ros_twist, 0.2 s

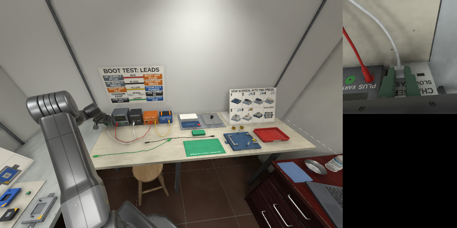R 674 -394 46, 24 -32 -92, 79 61 -1, 15. Base. Camera -122 -76 667, 42 -68 -60, -85 -53 0

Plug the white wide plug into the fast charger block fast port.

twist: {linear: {x: -0.003, y: -0.002, z: 0.000}, angular: {x: 0.00, y: 0.01, z: 0.00}}
gripper: {position: 0.028}
cmd_vel: {linear: {x: 0.000, y: 0.000}, angular: {z: 0.00}}
